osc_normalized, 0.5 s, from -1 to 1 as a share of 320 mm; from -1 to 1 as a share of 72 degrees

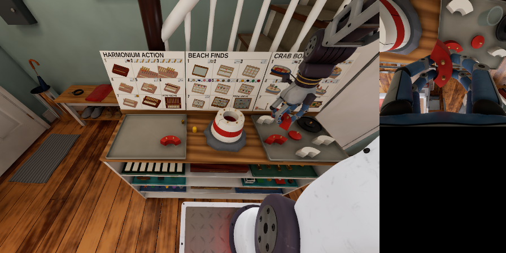R 664 -175 190, 2 -10 -100, 16 -98 10, 27, tips 17 -22 145, 18 21 145, -18 22 146, -18 -21 145. Base. Camera 292 191 552, 66 1 -76, 2 -100 0

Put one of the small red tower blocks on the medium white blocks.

[0.080, 0.389, -0.005, -0.007, 0.001, -0.477, 0.81, 0.000, 0.000, 0.000, -0.003, 0.002, -0.002, -0.003, 0.000, 0.001, -0.003, -0.002, 0.001, 0.000, 0.000, 0.000]
